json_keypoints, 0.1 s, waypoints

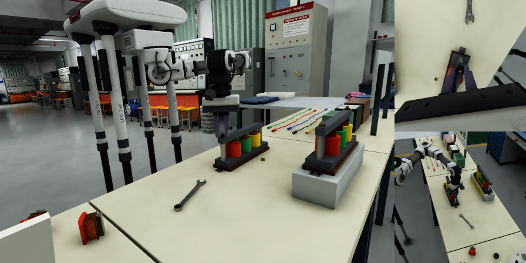R 634 -63 122, 0 0 -100, -85 -53 0, 18. Base. Camera 1083 -609 312, -70 67 -25, 71 70 -7
{"arm": {"points": [633.6, -63.4, 242.2, 649.9, -53.3, 122.2, 617.4, -73.5, 122.2]}, "base": [0.0, 0.0, 0.000]}

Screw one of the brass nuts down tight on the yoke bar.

{"arm": {"points": [633.4, -63.0, 242.7, 650.2, -52.6, 122.8, 616.9, -73.4, 122.7]}, "base": [-0.4, -0.3, 0.000]}
